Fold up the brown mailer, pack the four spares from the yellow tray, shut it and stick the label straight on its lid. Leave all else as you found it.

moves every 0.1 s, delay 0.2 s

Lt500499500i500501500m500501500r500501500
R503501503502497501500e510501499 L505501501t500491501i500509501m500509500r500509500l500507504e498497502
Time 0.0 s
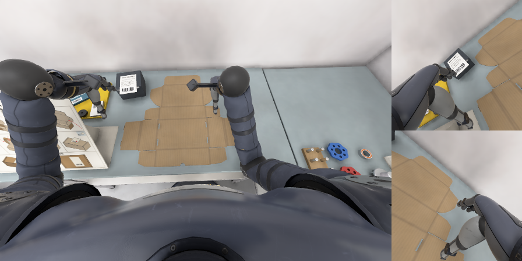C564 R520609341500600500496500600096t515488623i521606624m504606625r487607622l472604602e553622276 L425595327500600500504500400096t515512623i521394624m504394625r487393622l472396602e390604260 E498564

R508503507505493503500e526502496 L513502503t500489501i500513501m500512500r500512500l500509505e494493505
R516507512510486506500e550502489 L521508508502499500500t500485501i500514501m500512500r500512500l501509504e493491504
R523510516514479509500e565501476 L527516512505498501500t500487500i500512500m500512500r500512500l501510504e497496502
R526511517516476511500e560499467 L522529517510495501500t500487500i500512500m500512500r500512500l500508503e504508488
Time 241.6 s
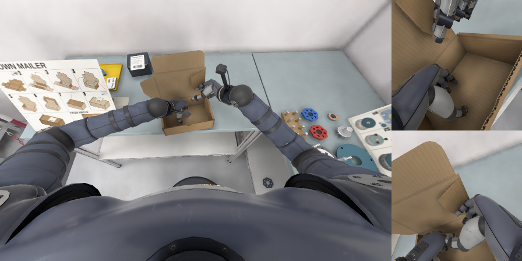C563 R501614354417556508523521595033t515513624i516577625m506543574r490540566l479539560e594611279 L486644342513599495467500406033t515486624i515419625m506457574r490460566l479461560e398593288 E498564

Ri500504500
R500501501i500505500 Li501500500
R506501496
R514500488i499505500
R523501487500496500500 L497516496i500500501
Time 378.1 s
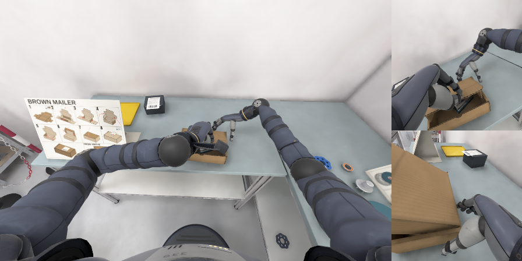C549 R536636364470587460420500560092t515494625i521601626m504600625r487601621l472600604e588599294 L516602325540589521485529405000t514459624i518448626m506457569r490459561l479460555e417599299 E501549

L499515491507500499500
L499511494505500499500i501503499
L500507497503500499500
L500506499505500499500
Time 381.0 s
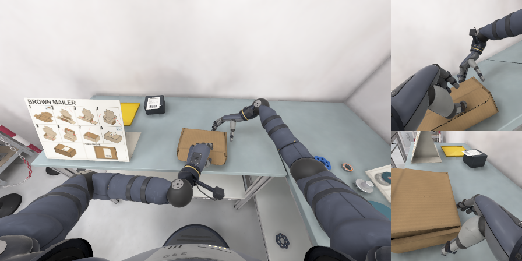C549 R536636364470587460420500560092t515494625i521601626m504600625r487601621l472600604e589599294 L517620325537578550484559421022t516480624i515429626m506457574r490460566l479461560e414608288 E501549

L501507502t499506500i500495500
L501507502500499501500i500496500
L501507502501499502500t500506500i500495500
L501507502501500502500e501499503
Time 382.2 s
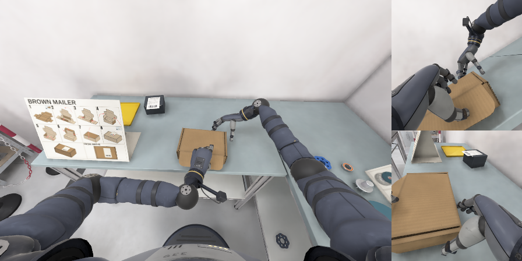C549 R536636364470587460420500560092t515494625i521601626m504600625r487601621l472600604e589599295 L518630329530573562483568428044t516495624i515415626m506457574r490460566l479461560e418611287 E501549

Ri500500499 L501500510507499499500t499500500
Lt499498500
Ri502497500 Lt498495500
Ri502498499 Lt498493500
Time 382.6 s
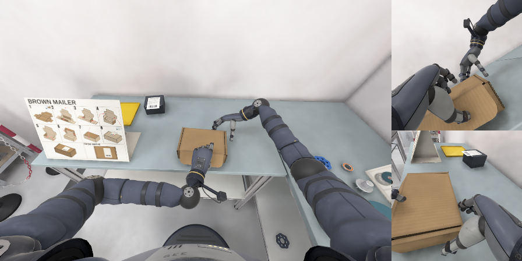C549 R536635364470587460420500560092t515494625i519601625m504600625r487601621l472600604e589599295 L518630332530567568485574434048t516499624i515415626m506457574r490460566l479461560e419612286 E501549

Lt498492500
Ri503499498 Lt498491500
Ri503499499 L500499504t499491501
Ri503498500 L499497504t499491501
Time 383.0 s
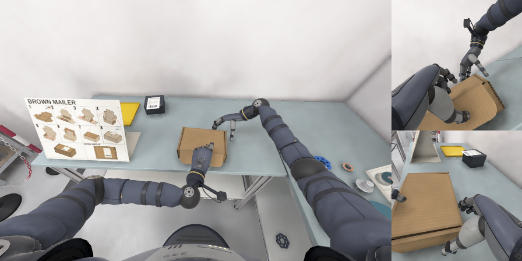C549 R536636364470587460420500561093t515494625i520602624m504600625r487601621l472600604e589599294 L518630332530567568485573434046t515497624i515415626m506457574r490460566l479461560e419612286 E501549

L499495505t499491501e500495505
Ri503495502 L500494506t499492500
L500493507t499492500
Ri503494503 L500492507500499500500
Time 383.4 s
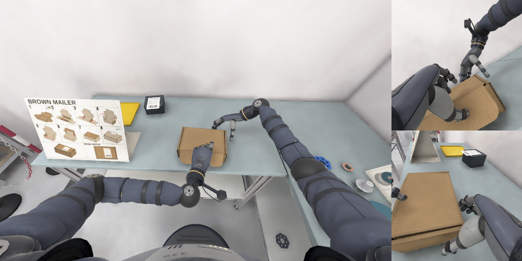C549 R536636364470587460421500561093t515494625i520604623m504600625r487601621l472600604e589599294 L518629334530567568485573434042t515493625i515415626m506457574r490460566l479461560e419611287 E501549

Ri503493503 L500491507
Ri503492503 L500492506500500500500
Ri503492503 L500495504
Ri503491503 Lt500496500
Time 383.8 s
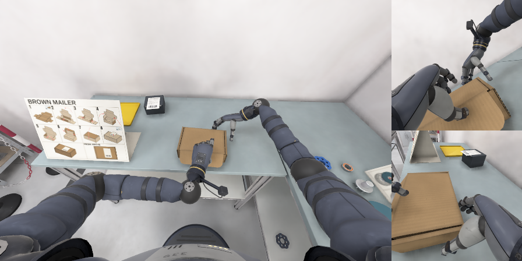C549 R536636365470587461421500561093t515494625i520603624m504600625r487601621l472600604e589599294 L519625335530568567485572433039t514490625i515415626m506457574r490460566l479461560e419610289 E501549

Ri504491502
Ri504491502 Lt500499500
Ri504491502 Lt500500499
L499501503t500501500
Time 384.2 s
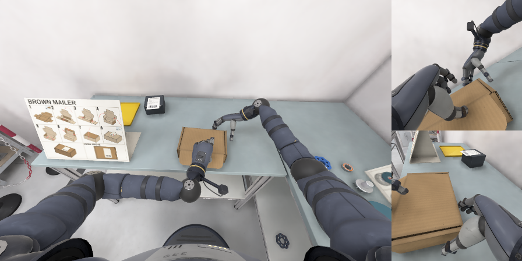C549 R536636365470587461421500561092t515494625i521601625m504600625r487601621l472600604e589599294 L519625335530568567485573433037t515488624i515415626m506457574r490460566l479461560e419610289 E501549

Lt500503500
Ri503493501 Lt500504500
hold
L499501501501501500500
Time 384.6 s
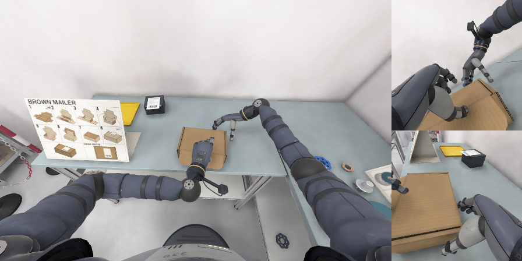C549 R536636365470587461421500561091t515494625i521599626m504600625r487601621l472600604e589599294 L519625335530568567485573433037t515488624i515415626m506457574r490460566l479461560e419610289 E501549

L499499500t499500501i500503500
Ri502495501 L499497500t500493500i501505500m500500499r500500499l500500499
L499495499t500482499i501516499m500500497r500500497l501500497
Ri501499501 L499492497t502468493i503529494
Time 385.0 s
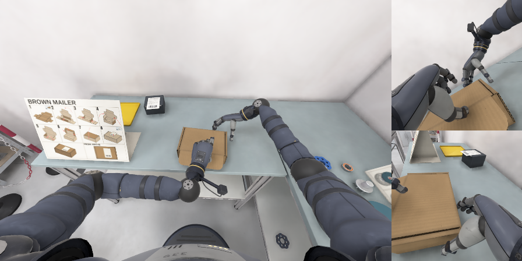C549 R536636364470587460421500561089t515494625i523595626m504600625r487601621l472600604e589599294 L518624335530568567484573433036t515488624i515417626m506457574r490460566l479461560e418609289 E501549

Ri500501500 L499491496t500502501i500499500m500500499r500500499l501500500
R500500499i500502500 L499490496500501500500t499512501i499490501m500500502r500500502l500500502
L499489495499501499500t498520503i498487502e498496504
Ri499503499 L499488495t499512501m500500502e499496505
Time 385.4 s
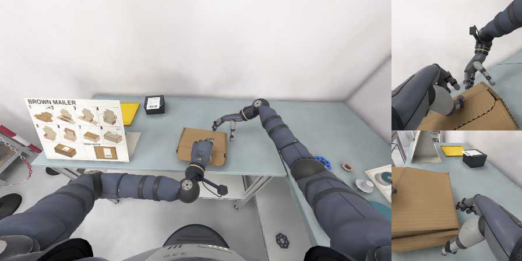C549 R536636364470587460420500560090t515494625i523596626m504600625r487601621l472600604e589599294 L518619333531568567484573433025t515480624i515424625m506457573r490460565l479461559e418609289 E501549

Ri499503499 L499488495499500499500t500499500
Ri499503499 L499489495t501487499i501509499m500500499r500500499l500500499
Ri499502500 L499489496t502475496i502519497m500500497r500500497l500500497
Ri499501500 L500487499499501499500t503466490i504530491l501500497
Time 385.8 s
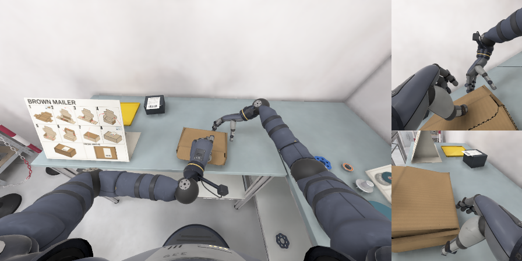C549 R536636364470587460420500560091t515494625i522599626m504600625r487601621l472600604e589599294 L518615331532568566485572432025t515481624i515425625m506457574r490460566l479461559e418608290 E501549

L500485502498501499500t503469488i504529489m500500497r500500497
L500485504t499513503i498490503m500500499r500500499
L500484505499501499500t498516505i497486505m500500504r500500503l500500503e500492508
L500484505499501498500i498488505m500500502r500500502l500500502e500490509
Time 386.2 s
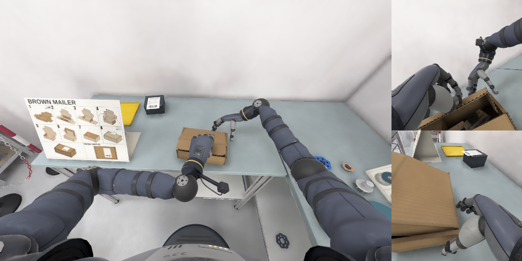C549 R536636364470587460420500560092t515494625i521600626m504600625r487601621l472600604e589599294 L518609332533569564485571431000t517457619i517446621m506457570r490460562l479461556e418606292 E501549

L500483505498501498500t499504502i499497502m500500503r500500503l500500503
L500482506t501488497i502511497m500499500r500499500l500499500
L500482506498500499500t500496501i500505500m500500501r500500501l500500501
L501481506498501499500t501491498i501509498l500500499
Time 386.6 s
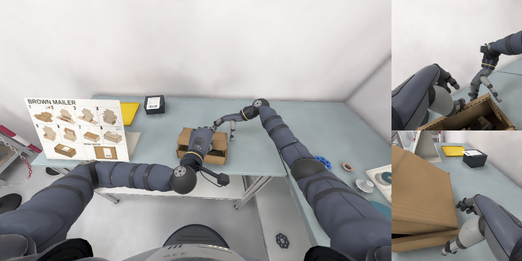C549 R536636364470587460420500560092t515494625i521600626m504600625r487601621l472600604e589599294 L518600335536570562486570430003t515466623i516440624m506456573r490460565l479461559e418602296 E501549

L501480507498501498500t500506502i499495502l500500501
L500480507498501498500t500501500i499500500e501488510
L500481504498501499500t501490497i502510497m500500498r500500498l500500499
L499486497499500499500t499497500i500504500m500500501r500500501l501500500
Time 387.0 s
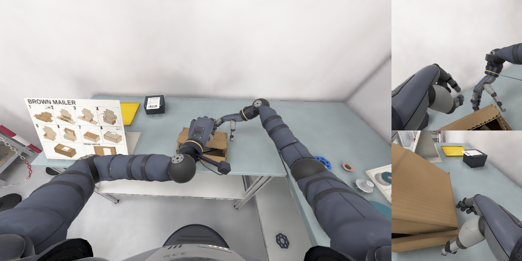C549 R536636364470587460420500560092t515494625i521600626m504600625r487601621l472600604e589599294 L518592337538571559486567427003t515467624i516440625m506457574r490460566l479461560e418598300 E501549

L498491488t499499501m500500501r500500501l501500500
L498495484500499500500t499502502i499498502l500500501
L498498485t500499501i500502501
L499499491500499500500t500496500i500504500
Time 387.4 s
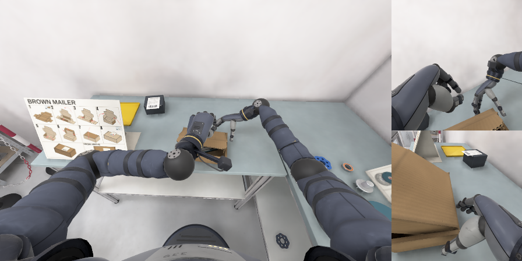C549 R536636364470587460420500560092t515494625i521600626m504600625r487601621l472600604e589599294 L517588333538571559487567427000t515463624i516444625m506457574r490460566l479461559e420598301 E501549

Lt500496500i501505500
L500501499t500496500
Lt501495498i501507498r500500499
Lt502479492i504522491m500500497r500500498l500500498
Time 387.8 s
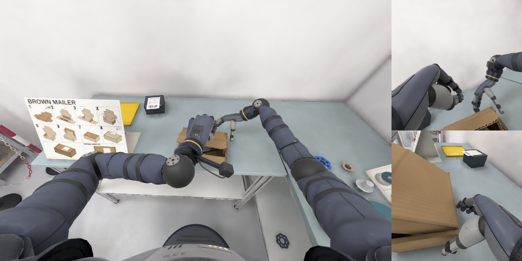C549 R536636364470587460420500560092t515494625i521600626m504600625r487601621l472600604e589599294 L517588331538571559488567427000t515460624i517447626m506457574r490460566l479461560e421599300 E501549

Lt502478491i504522490r500500497l501500497
Lt501487496i502513495m500500497r500500497l501499497
Lt501497499i501503499m500500497r500500497l501499497
Lm500500497r500500497
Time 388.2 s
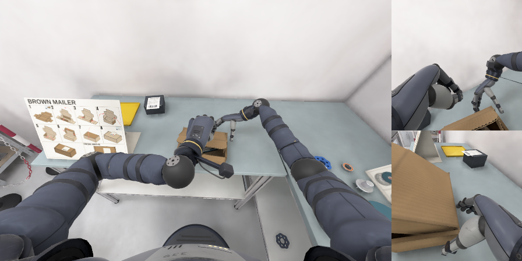C549 R536636364470587460420500560092t515494625i521600626m504600625r487601621l472600604e589599294 L517588331538571559488567427000t514459624i517449625m506457571r491460563l479460557e421599300 E501549

Lm500500497r500500497l500500498
Lm500500497r499499498l500500498
Lm500499499l500500499
L499501499
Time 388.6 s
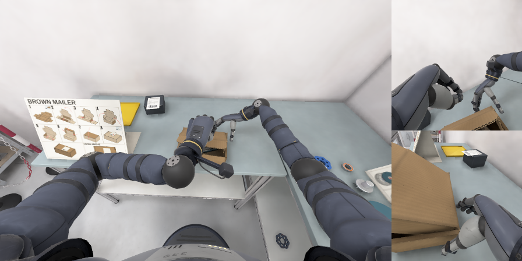C549 R536636364470587460420500560092t515494625i521600626m504600625r487601621l472600604e589599294 L517588331538571559488567427000t514459624i517448626m506456567r490460560l479460554e421599300 E501549

R500500498500501500500 L499503494502501499500t501497498m500500501
R501500496500502500500 L498507487504502499500i501504498r500499501l500500501e492504493
R501500494500503500500 L495513480506502498500i501503499e487508487
R501499494500503500500 L494517476508503497500e484513481
L496518478508503497500i500503499e485513481
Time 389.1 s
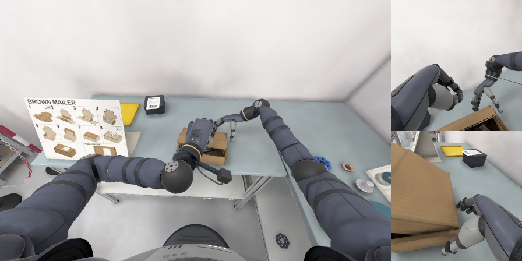C549 R536636363469587461421500562092t515494625i521600626m504600625r487601621l472600604e590600292 L516591327540568561487570430000t515460624i518449625m506456568r490459560l479460555e418601297 E501549

R500500499 L497517485507502498500t500497499
L499517495505501499500
Ri501499500 L500516501504501499500
L500513503503500499500
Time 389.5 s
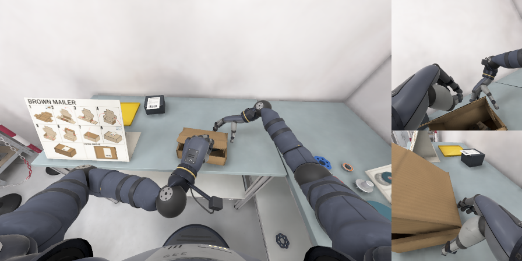C549 R537636362469587461423500563092t515494625i521601625m504600625r487601621l472600604e591601291 L515599319545559567488578439000t515460623i517448625m506456568r490459561l478460555e412606290 E501549

Ri501499500 L500510502502500499500
L501505501
Ri500499500 L500501500501500500500
Ri500499500 L500500500
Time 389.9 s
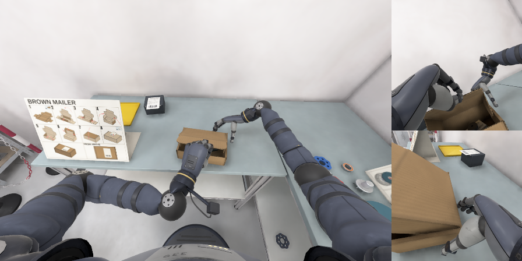C549 R537636362469587461423500563092t515494625i521600625m504600625r487601621l472600604e591601291 L515603320545556569489581442000t515460623i517448625m506456568r490459561l478460555e411607287 E501549

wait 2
L500500500
L500500501
L500502503500501500500
Ri500499501 L500503503
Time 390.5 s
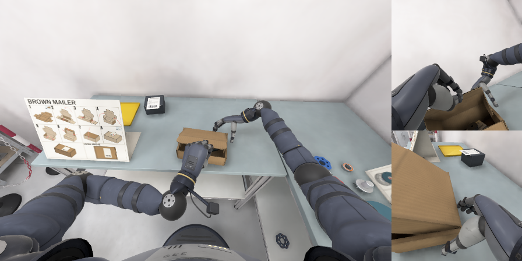C549 R537636362469587461423500563091t515494625i521600625m504600625r487601621l472600604e591601291 L515603320545556569489581442000t515460623i517448625m506456568r490459561l478460555e411607287 E501549

L499504501501500500500
L499507500502500500500t501495498i501505498m500500501r500500501e498499499
L500508500502500500500t501494498i501506498m500500502l501500501
L500509501502500500500
